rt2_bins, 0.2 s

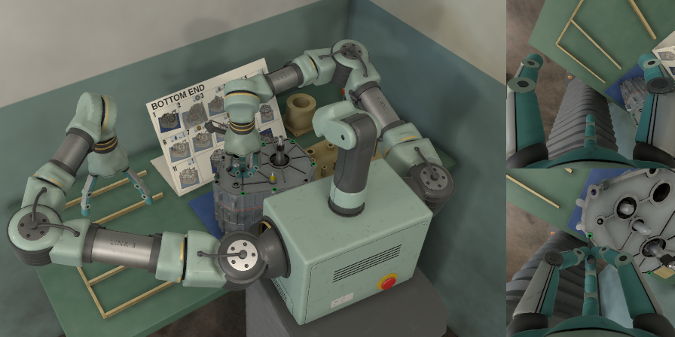R 391 53 261, 0 0 -100, 16 -99 0, 1, tips 0 -9 145, 7 4 146, -7 4 146. L 409 370 312, 0 -1 -100, 98 -19 0, 142, tips 0 82 146, 71 -41 147, -71 -41 147. Base. Camera -555 472 1295, 64 -30 -70, -42 -91 0

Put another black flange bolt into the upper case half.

0 128 128 127 128 128 128 255 128 128 128 128 128 128 128 128 128 128 128 128 128 128 128 0 128 128 128 128 128 128 128 128 128 128 128 128
